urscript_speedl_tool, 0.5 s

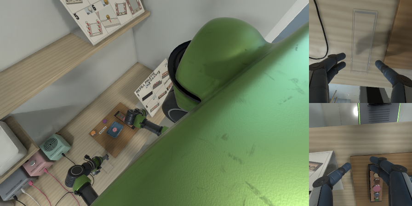R -95 884 311, -1 100 -2, -57 -2 -82, 44, tips 0 -31 145, 12 30 147, -12 30 147. L -356 919 13, -2 100 -1, 60 2 80, 69, tips 0 44 145, 12 -43 146, -12 -43 147. Base. Camera 969, 0 88 47, 100 0 0

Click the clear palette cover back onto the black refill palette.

speedl(in_tool([0.000, 0.000, 0.000, 0.00, 0.00, 0.00]), a=5) # right
rq_move(166) # right
set_thumb([0.000, 0.000, 0.000]) # right
set_index([0.000, 0.000, 0.000]) # right
set_middle([0.000, 0.000, 0.000]) # right
speedl(in_tool([0.002, 0.002, 0.061, 0.00, 0.00, 0.00]), a=5) # left
rq_move(114) # left
set_thumb([0.000, 0.000, 0.000]) # left
set_index([0.000, 0.000, 0.000]) # left
set_middle([0.000, 0.000, 0.000]) # left
set_base([0.000, 0.000, 0.000])
